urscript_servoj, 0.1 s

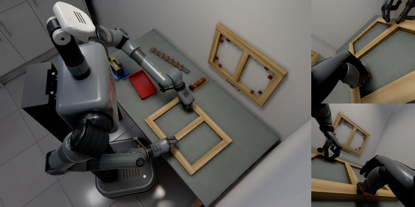R joints -49 2 -14 115 121 -16 -115, 346 -96 45, 61 29 -74, 77 -1 64, 24, tips 17 27 124, 25 67 124, 6 67 124, -13 40 67. L joints 16 48 -56 105 40 -37 -4, 468 109 26, 4 1 -100, -55 84 -1, 0, tips 17 -39 122, 24 -54 124, 6 -56 124, -14 -43 57. Torso joints 787. Base. Camera 251 -516 1226, 4 49 -87, 99 -16 -5
servoj([-0.8607, 0.0276, -0.2483, 2.0122, 2.1038, -0.2850, -2.0066]) # right
rq_move(191) # right
set_thumb([0.017, 0.027, 0.124]) # right
set_index([0.025, 0.067, 0.124]) # right
set_middle([0.006, 0.067, 0.124]) # right
set_ring([-0.013, 0.040, 0.067]) # right
servoj([0.2708, 0.8321, -0.9742, 1.8390, 0.6929, -0.6416, -0.0669]) # left
rq_move(255) # left
set_thumb([0.017, -0.039, 0.122]) # left
set_index([0.024, -0.054, 0.124]) # left
set_middle([0.006, -0.056, 0.124]) # left
set_ring([-0.014, -0.043, 0.057]) # left
set_torso([0.787])
set_base([0.000, 0.000, 0.0000])

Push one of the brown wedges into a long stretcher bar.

servoj([-0.8560, 0.0211, -0.2437, 1.9995, 2.1030, -0.2896, -2.0109]) # right
rq_move(159) # right
set_thumb([0.015, 0.015, 0.125]) # right
set_index([0.025, 0.068, 0.124]) # right
set_middle([0.006, 0.068, 0.124]) # right
servoj([0.2814, 0.8315, -0.9760, 1.8272, 0.7088, -0.6384, -0.0761]) # left
set_thumb([0.017, -0.044, 0.120]) # left
set_index([0.024, -0.053, 0.123]) # left
set_middle([0.006, -0.054, 0.122]) # left
set_ring([-0.013, -0.042, 0.057]) # left
set_base([0.000, 0.000, 0.0002])
